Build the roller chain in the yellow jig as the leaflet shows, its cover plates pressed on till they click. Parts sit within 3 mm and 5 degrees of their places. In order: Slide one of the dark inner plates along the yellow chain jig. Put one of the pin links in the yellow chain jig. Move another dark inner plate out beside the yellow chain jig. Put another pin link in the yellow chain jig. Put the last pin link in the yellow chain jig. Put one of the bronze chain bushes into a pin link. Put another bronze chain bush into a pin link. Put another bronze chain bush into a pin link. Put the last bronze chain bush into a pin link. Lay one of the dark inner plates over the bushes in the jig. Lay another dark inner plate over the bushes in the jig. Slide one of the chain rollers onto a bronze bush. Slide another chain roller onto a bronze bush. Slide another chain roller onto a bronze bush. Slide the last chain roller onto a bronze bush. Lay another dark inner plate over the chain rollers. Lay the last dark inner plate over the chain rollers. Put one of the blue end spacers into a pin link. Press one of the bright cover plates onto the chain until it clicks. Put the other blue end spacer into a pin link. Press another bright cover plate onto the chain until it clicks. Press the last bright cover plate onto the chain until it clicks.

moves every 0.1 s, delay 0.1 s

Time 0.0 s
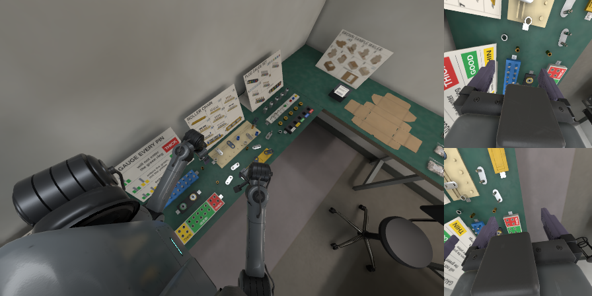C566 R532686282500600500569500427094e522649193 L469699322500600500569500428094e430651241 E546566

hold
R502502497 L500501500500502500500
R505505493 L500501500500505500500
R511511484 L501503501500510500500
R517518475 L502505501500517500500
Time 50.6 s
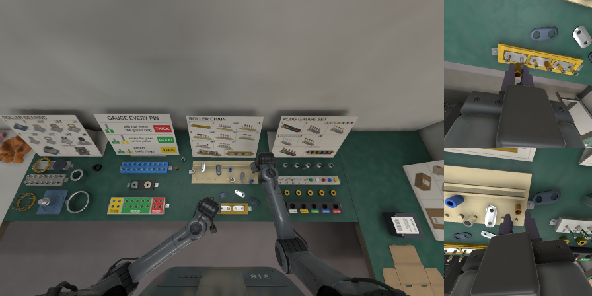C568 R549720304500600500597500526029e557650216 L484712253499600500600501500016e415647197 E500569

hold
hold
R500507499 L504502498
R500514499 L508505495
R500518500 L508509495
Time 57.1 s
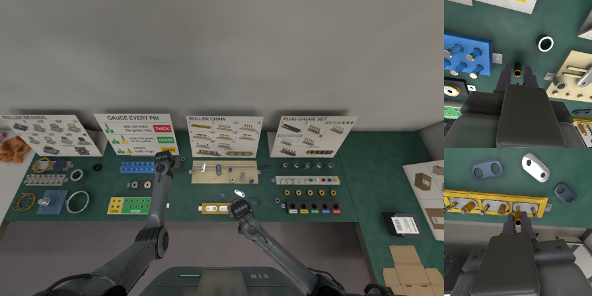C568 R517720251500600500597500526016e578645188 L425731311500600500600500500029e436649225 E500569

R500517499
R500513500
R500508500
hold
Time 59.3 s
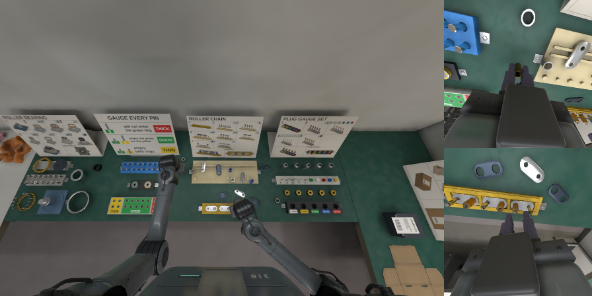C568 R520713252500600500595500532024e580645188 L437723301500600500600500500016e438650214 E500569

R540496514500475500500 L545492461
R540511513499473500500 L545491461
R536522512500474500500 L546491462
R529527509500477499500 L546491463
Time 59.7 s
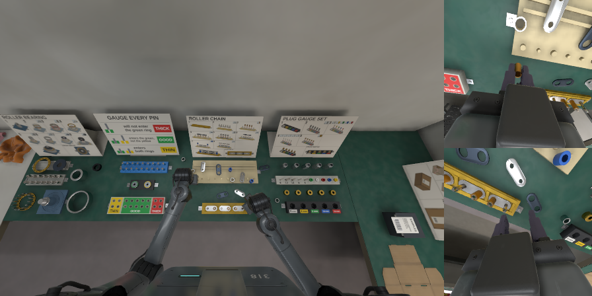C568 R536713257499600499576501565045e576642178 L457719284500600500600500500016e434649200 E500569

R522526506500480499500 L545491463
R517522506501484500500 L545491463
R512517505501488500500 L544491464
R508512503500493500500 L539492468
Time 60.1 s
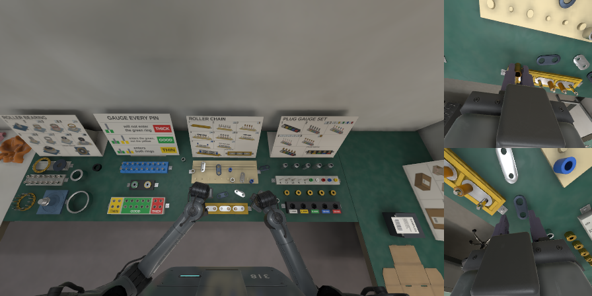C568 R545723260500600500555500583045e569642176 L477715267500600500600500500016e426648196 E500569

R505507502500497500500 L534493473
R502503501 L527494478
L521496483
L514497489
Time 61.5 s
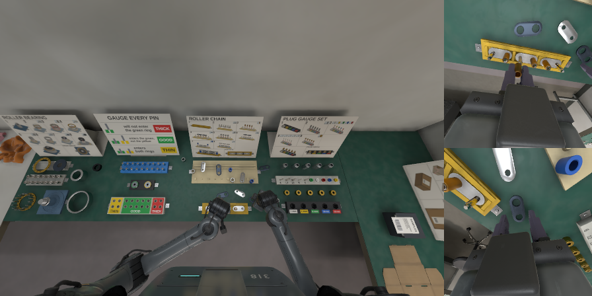C568 R548728260500600500551500586045e568643177 L496713252500600500600500499016e422649203 E500569

R502517500 L503512499
R501514500 L501511499
R500510499 L500512500
R500505500500500500480 L499515500
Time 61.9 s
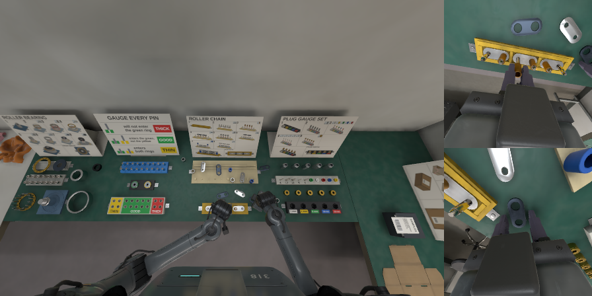C568 R548735260500600500551500586045e568644179 L497718251499600501600501499016e425649202 E500569

R500502500 L500517500
L500517500
L500513499
L500507500
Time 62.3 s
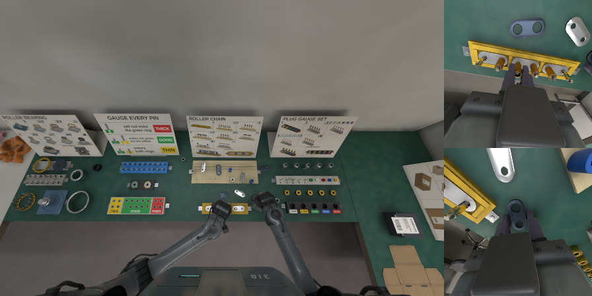C568 R548736260500600500551500586032e568644180 L497725251499600501600501500016e428649199 E500569

L500503500
R500501500500500500492
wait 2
L500500500500500500510
L500500500500500500508
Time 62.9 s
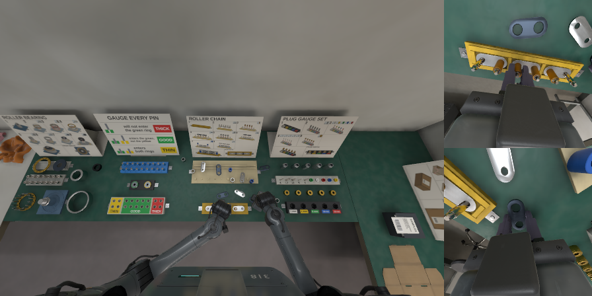C568 R548736260500600500551500586032e568644180 L497727251499600501600501499016e429649198 E500569

hold
hold
hold
hold
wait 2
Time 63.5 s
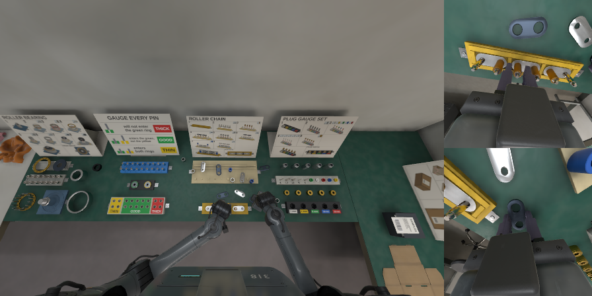C568 R548736260500600500551500586032e568644180 L497727251499600501600501499026e429649198 E500569

hold
hold
L500494500
R500500500 L499487500
R499495500500499500500 L499477501
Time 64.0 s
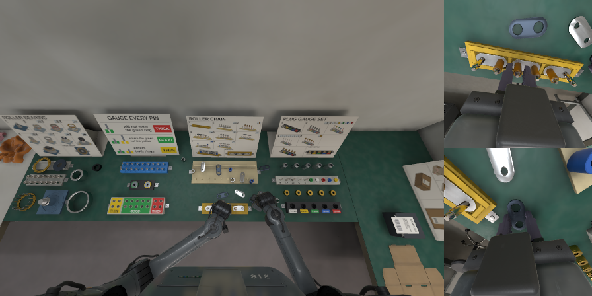C568 R548736260500600500551500586032e568644180 L497726251499600501600501500024e429649199 E500569

R497488501500497500500 L499470501500502500521
R487480503500492500500 L494471504499510500500
R475476506500486500500 L489477508499520500500
R461476509500482500500 L485485512500525500500
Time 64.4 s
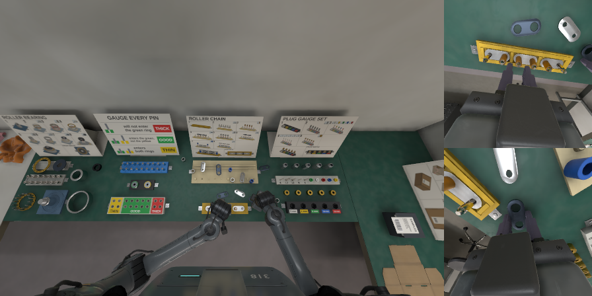C568 R546731261500600500546500589032e570644180 L496715252500600501600500493029e423649203 E500569

R452477512500480500500 L482493514500527500500
R452480512500480500500 L481498515500528500500
R458483510500482500500 L481501515500528500500
R466487508499486501500 L481504514500528500500
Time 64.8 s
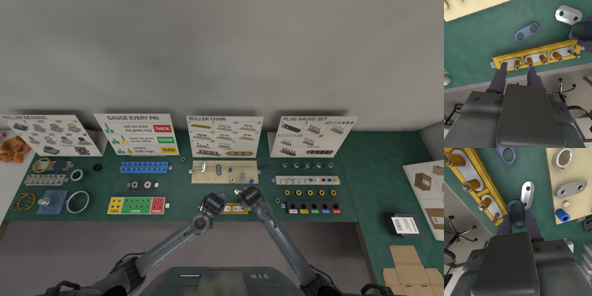C568 R527721265501600500519500598032e573647190 L488711258500600501589500454045e420648200 E500569

R473490506499490501500 L481506514500528500500
R482493504500493500500 L482507514500528501500
R490495502 L484509513500526501500
R496498501 L486509512500523500500
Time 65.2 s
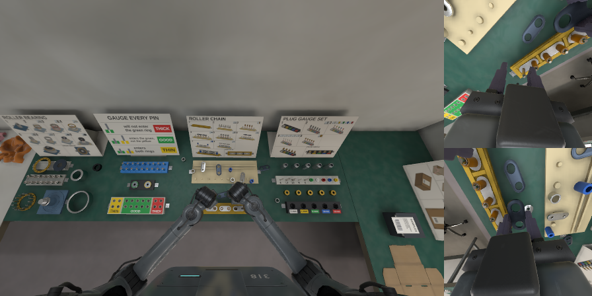C568 R515717268501600500502500600032e569649197 L480713264500600500561500421045e422648195 E500569

L487509509500520500500
R500500500 L490508507500517500500
L493506506500513500500
L495504504500507500500
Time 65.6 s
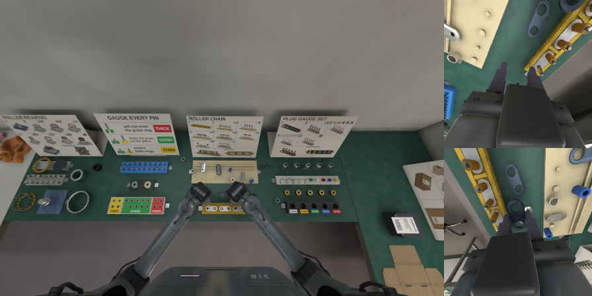C568 R513716268501600500501500600032e569649198 L475717268500600500533500406045e424648194 E500569

L495503503500503500500
L497502502
hold
L500500500
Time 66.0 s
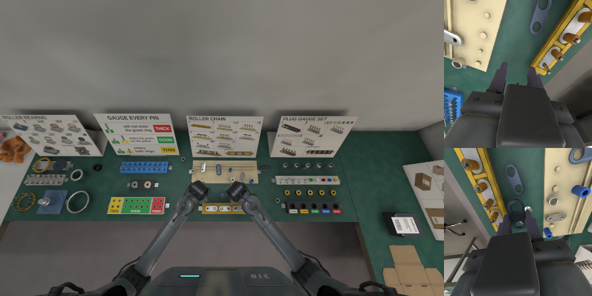C568 R513716268500600500501500600032e569649198 L473718270500600500526500404045e425648195 E500569

hold
hold
R500501494
R500501488
R500502479500500501500
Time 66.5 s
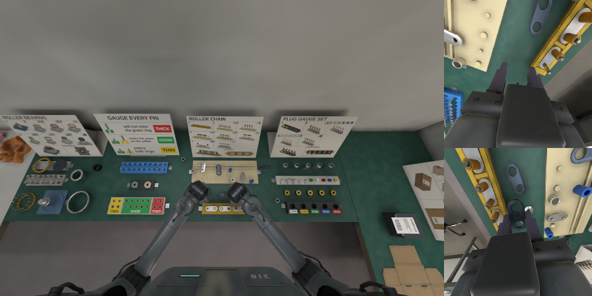C568 R514716267501600500501500600032e569649198 L473718270500600500526500404045e425648194 E500569

R499503473
R499504471499500501500
R500504473
R499507481
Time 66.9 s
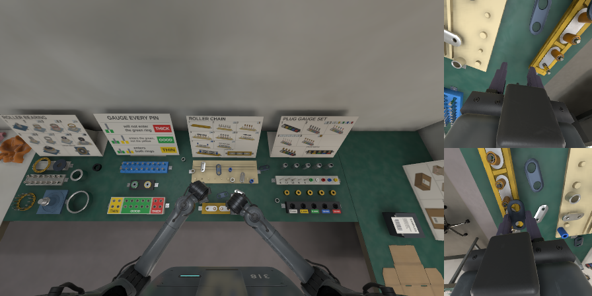C568 R513718257500600500501500600032e575647193 L473718270500600500527500404045e425648195 E500569

R500510489
R500511495
R500511498
R500512500
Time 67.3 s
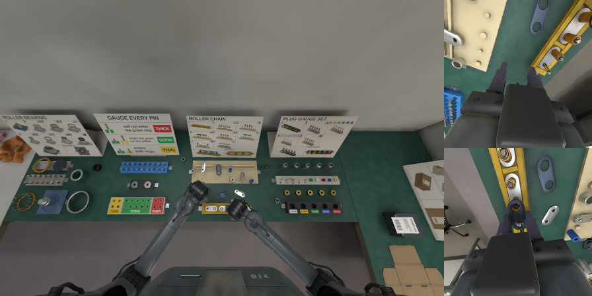C568 R513722251499600499501501600032e579646192 L473718270500600500527500404045e425648195 E500569

R500514501
R500516500
R500517500
R500513500
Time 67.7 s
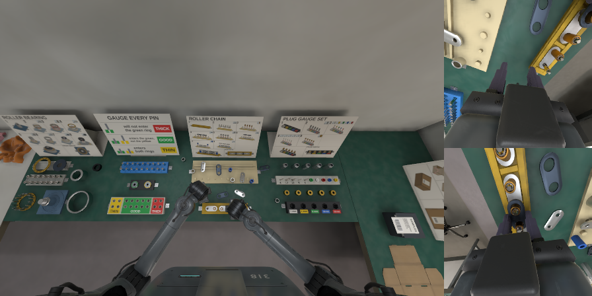C568 R513729251499600499501501600032e578646193 L473718270500600500527500404045e425648195 E500569

R500507500
R500503500
hold
hold
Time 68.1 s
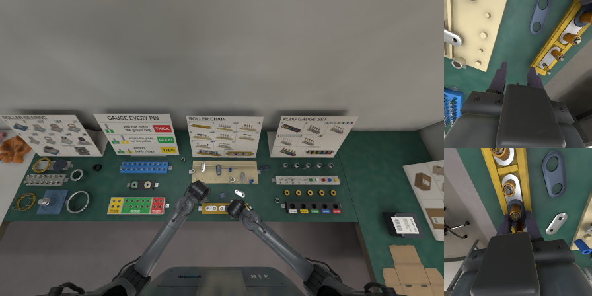C568 R513732251499600499501501600032e577647194 L473718270500600500527500404045e425648195 E500569

R500500500500500500510
R500500500500500500507
hold
hold
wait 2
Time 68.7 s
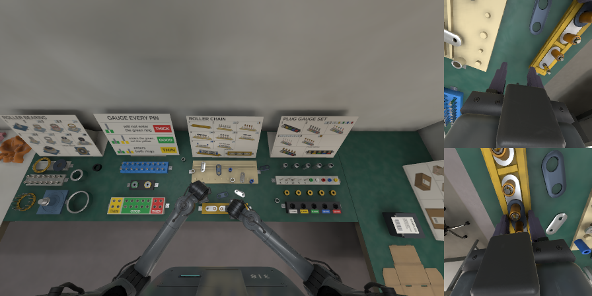C568 R513732251499600499501501600041e577647194 L473718270500600500527500404045e425648195 E500569

hold
hold
R500494500
R500486500 L501500500
R501474501 L505502500
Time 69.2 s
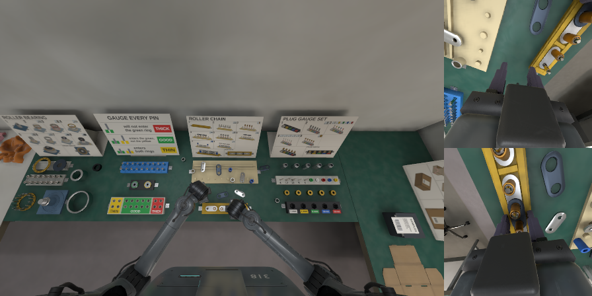C568 R513731251499600499501501600039e578647194 L473718270500600500527500404045e425648195 E500569

R502466505500500500497 L511504500
R509469521 L522506501
R516478539 L532509501
R521489551500500499500 L537510501
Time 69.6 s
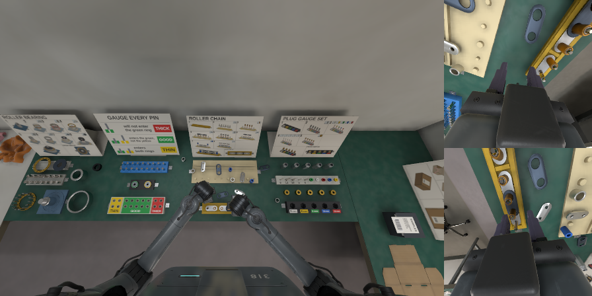C568 R516717257499600499501501600039e577646191 L480721270500600500527500404045e425649198 E500569

R522498555 L537510500
R521502552 L532509500
R519504546501499500500 L525507500
R515506536 L517504499
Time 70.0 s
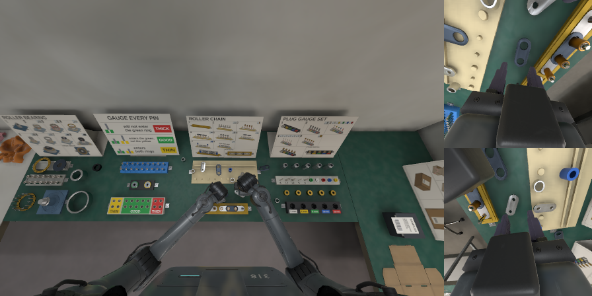C568 R525716280499600499501501600039e564649198 L495725270500600500527500404045e431650207 E500569

R512505528 L510503500
R507503519
R504502511 L501500500
R502501504
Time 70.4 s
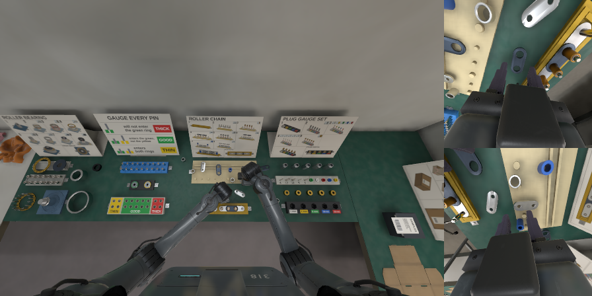C568 R530718291499600500500500600036e561650207 L499726270500600500527500404045e434650210 E500569

hold
R500500500
hold
hold
L500506500
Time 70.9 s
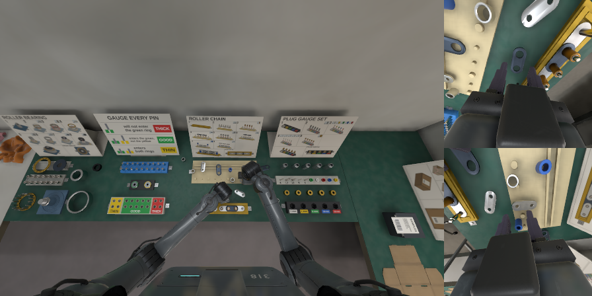C568 R530718291499600500500500600036e561650208 L499726270500600500527500404045e434650210 E500569

L500514500e505500499
L500519500
L500520499
L500516500
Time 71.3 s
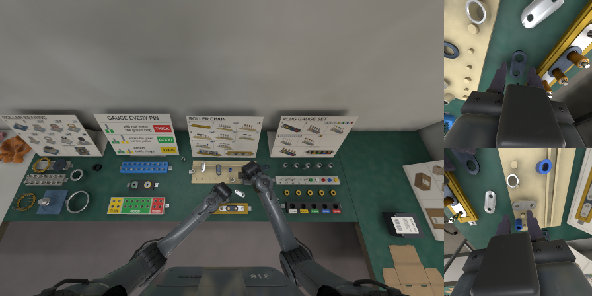C568 R530718291499600500500500600036e561650208 L498732269500600500526500404045e435650210 E500569

L500510501
hold
L500501500
L500500499500500500480
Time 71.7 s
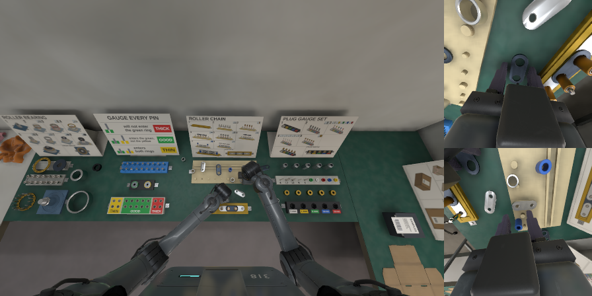C568 R530718291499600500500500600036e561650208 L499736270500600500527500404045e437650211 E500569

hold
hold
hold
hold
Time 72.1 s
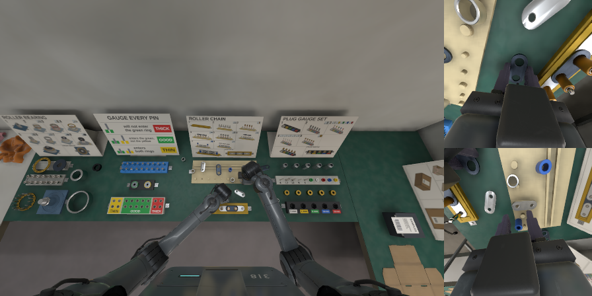C568 R530718291499600500500500600036e561650208 L499736270500600500527500404032e437650211 E500569

hold
hold
L500500500500500500492
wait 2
R496500500 L500494500500502500500
R492500500500500499500 L499485500500504500500
R486500501 L494474499500509500500
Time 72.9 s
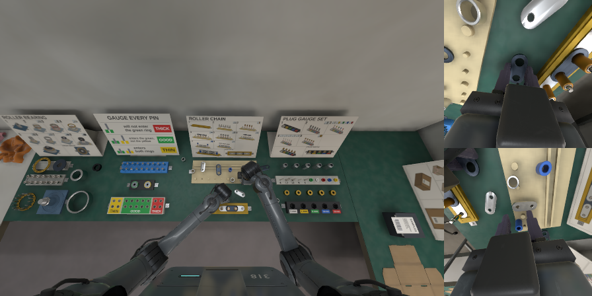C568 R529718291500600500500500600036e561650208 L499734269500600500525500403032e436650211 E500569

R484500501 L490466499500514500500
R486500500 L488467498500515500500
R492500499 L489472498499513500500
R497500500 L492481498499508500500
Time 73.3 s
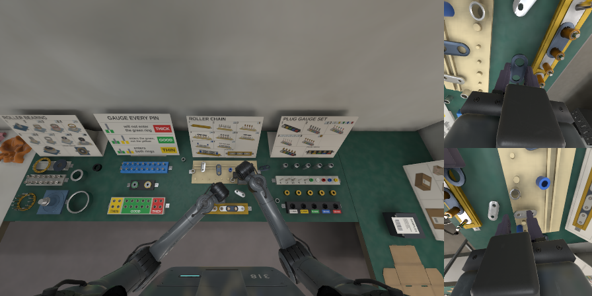C568 R523718292500600500500500600036e560650211 L494721269500600500505500400032e431650207 E500569

L495489499500504500500
L497495500
L499498500
hold
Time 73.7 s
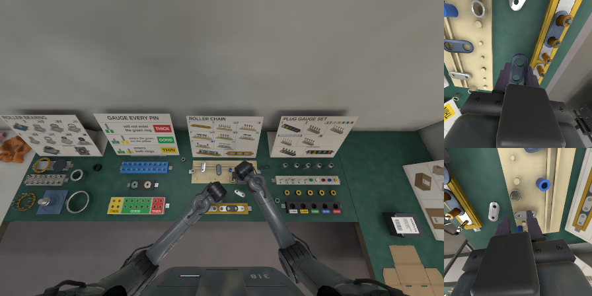C568 R523718292500600500500500600036e560650211 L492716268500600500500500400032e429650204 E500569

hold
hold
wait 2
L500501494
L500501487
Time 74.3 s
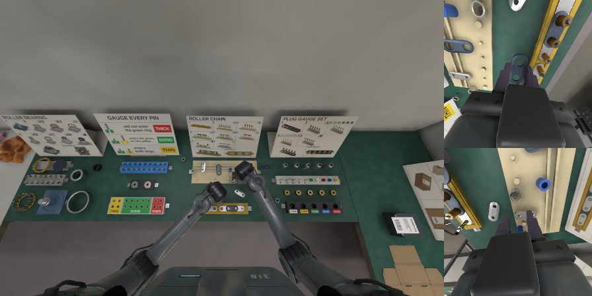C568 R523718292500600500500500600036e560650211 L492716268500600500500500400032e429650204 E500569

L500502479
L500503474
L499504471
L499504473
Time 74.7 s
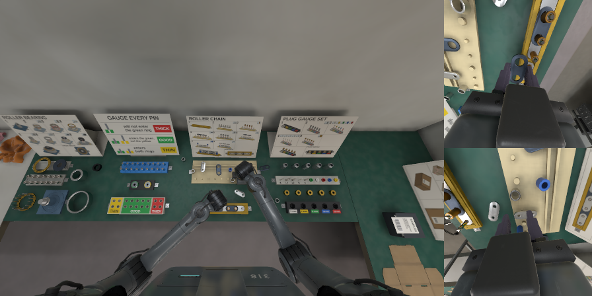C568 R523718292500600500500500600036e560650211 L492717260500600500500500400032e424649201 E500569

L500507480
L501510489
L501511496
L500510499
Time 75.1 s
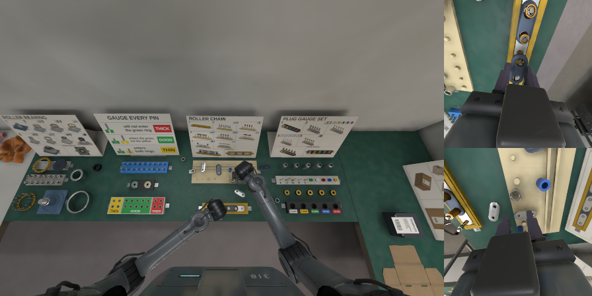C568 R523718292500600500500500600036e560650211 L492721251500600500500500400032e419648200 E500569

L500512500
L500515500
L500517500
L500516500
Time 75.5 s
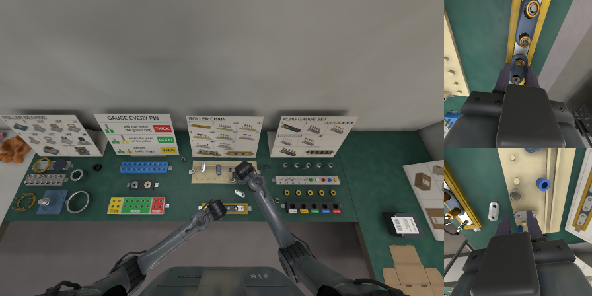C568 R523718292500600500500500600036e560650211 L492727251500600500500500400032e420648201 E500569

L500512500
L500508500
hold
hold
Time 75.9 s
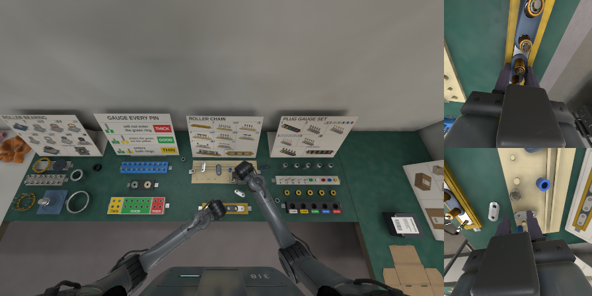C568 R523718292500600500500500600036e560650211 L492732251500600500500500400032e421648202 E500569

hold
hold
L500500500500501500510
L500500500500501500508
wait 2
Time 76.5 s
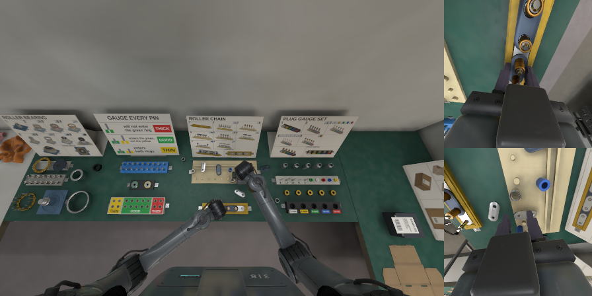C568 R523718292500600500500500600036e560650211 L492732251500600500499500400032e421648202 E500569

hold
hold
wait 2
R496502500 L500494500
R490504500 L500486500
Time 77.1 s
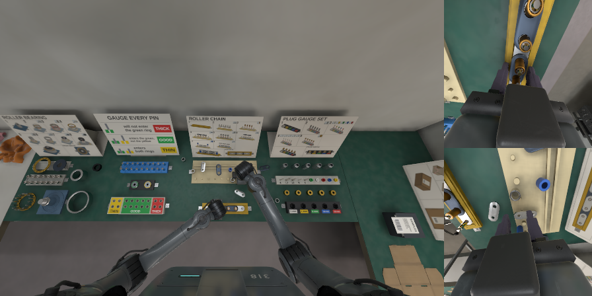C568 R523718292500600500500500600036e560650211 L492732251500600500499500400040e421648202 E500569

R484506500 L499475501
R482507500 L498467503500499500497
R485506499 L490466512500497500500
R491503500 L481471524500494501500
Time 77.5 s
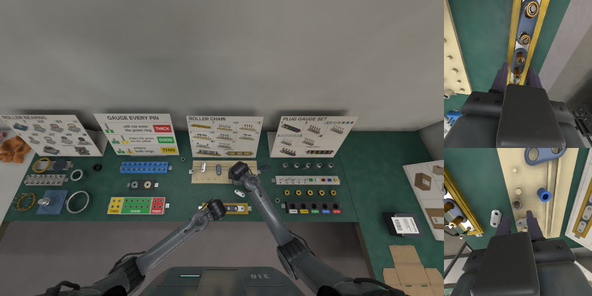C568 R518720292500600500500500600036e559650214 L492723251501600500499500400040e419648200 E500569

R496501500 L471483538500492501500
L465494547500491500500
R500500500 L462499549500490500500
L462500550500490500500
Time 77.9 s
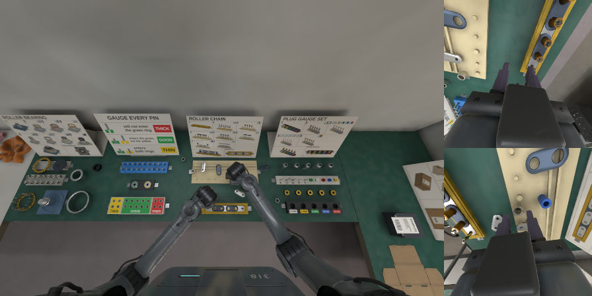C568 R514722292500600500500500600036e559650215 L480713267501600500510500401037e425648196 E500569

L461500551500490501500
L461500550500490501500
L462500550501490501500
L462500550501490500500
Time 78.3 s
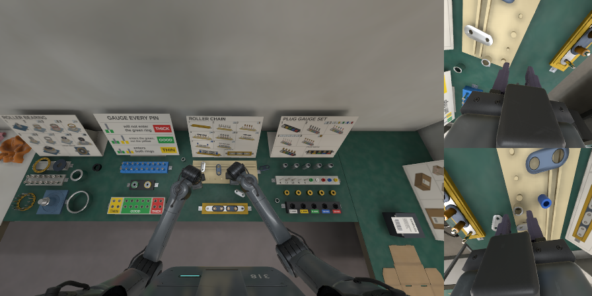C568 R514722292500600500500500600036e559650215 L463713288500600499526499403037e434650204 E500569

L462502550501491500500
L464505548500491501500
L468511542500491501500
L472516536501492500500
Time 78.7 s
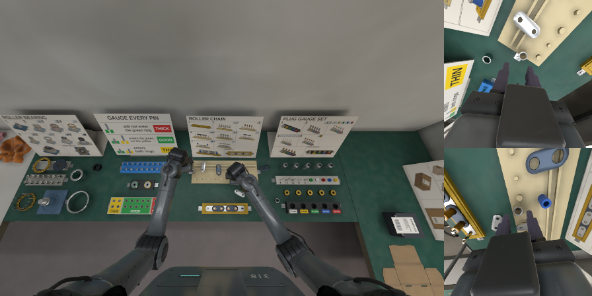C568 R514722291500600500500500600036e559650215 L447715310500600499539499408037e436650221 E500569

L478516527501494500500
L484513521500495500500
L489509514
L493505509501499501500
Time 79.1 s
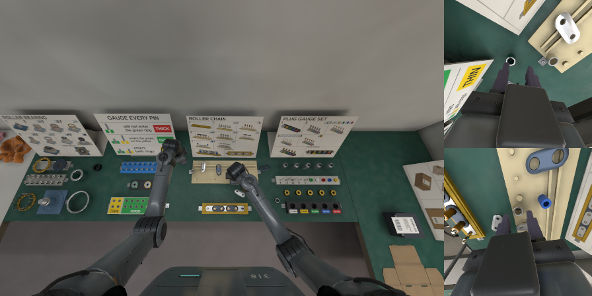C568 R514722291500600500500500600036e559650215 L437721323501600499548499413037e434647235 E500569

L497503503
hold
hold
L500500500
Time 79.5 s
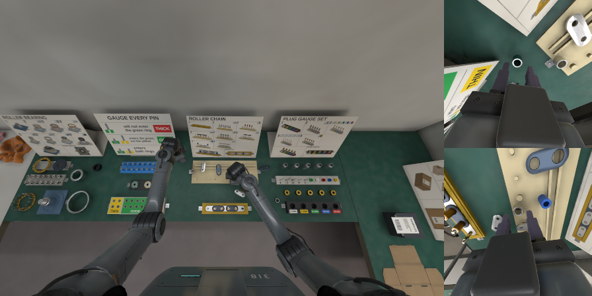C568 R514722292500600500500500600036e559650215 L435723325500600500549500413037e433646238 E500569

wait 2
R500504500 L500504500500500500494
R499509500 L499510501
R499514500 L499515501
R500517501e498500502 L500518501
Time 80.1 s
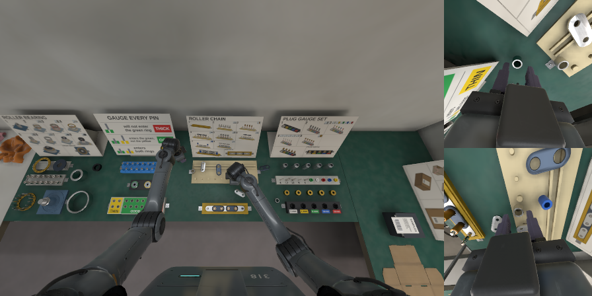C568 R514724291500600500500500600036e559650216 L435725325500600500549500413037e433646238 E500569

R501517501 L500518501
R500514499 L500516500
R499509500 L500511500
R500506500 L500506500
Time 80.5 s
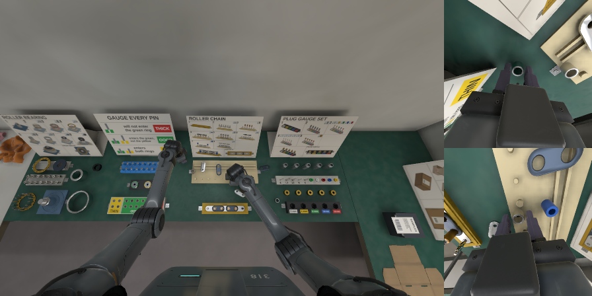C568 R514731292500600500500500600036e558650217 L435732326500600500549500413031e432644242 E500569

hold
L500501500
R500500500500500501481 L500500500500499500486
L500500500
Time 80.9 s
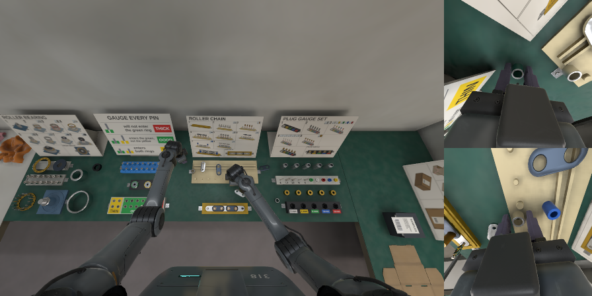C568 R514732292500600500500500600036e558650218 L435734326500600500549500413031e432644242 E500569

hold
hold
hold
hold
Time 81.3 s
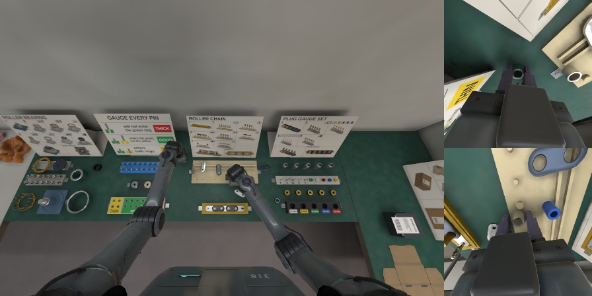C568 R514732292499600500500500600028e558650217 L435734326500600500550500413024e432644242 E500569

L500500500500500500493
hold
R500500500500500499493
hold
hold
